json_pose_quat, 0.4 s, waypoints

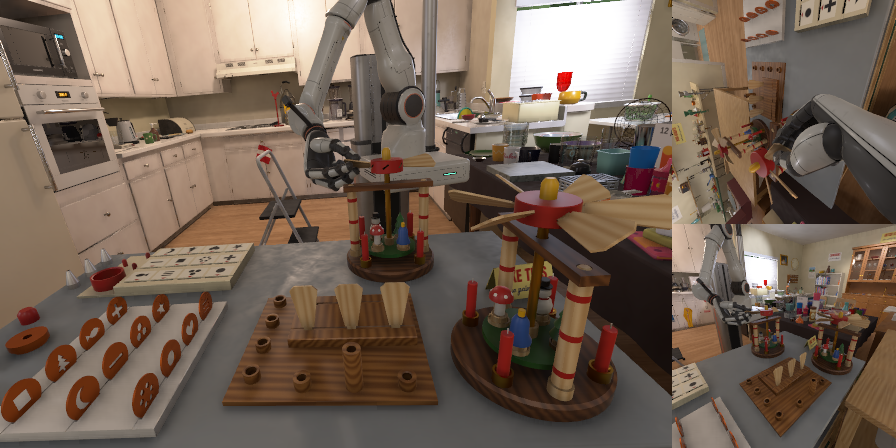R 400 -280 223, 85 52 0, 30 -48 -82, 4, tips 21 52 177, 34 77 178, 9 79 178, -14 61 79, -31 59 72. Base. Camera 1154 -481 371, -92 19 -35, 23 97 -8
{"arm": {"position": [0.400, -0.280, 0.223], "rotation": [0.487, -0.690, 0.145, -0.515], "gripper": 0.004, "thumb": [0.021, 0.052, 0.177], "index": [0.034, 0.077, 0.178], "middle": [0.009, 0.079, 0.178], "ring": [-0.014, 0.061, 0.079], "little": [-0.031, 0.059, 0.072]}, "base": [0.000, 0.000, 0.000]}

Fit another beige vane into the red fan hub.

{"arm": {"gripper": 0.019, "thumb": [0.021, 0.045, 0.177], "index": [0.034, 0.087, 0.178], "middle": [0.009, 0.087, 0.178], "ring": [-0.014, 0.057, 0.090], "little": [-0.031, 0.057, 0.079]}}
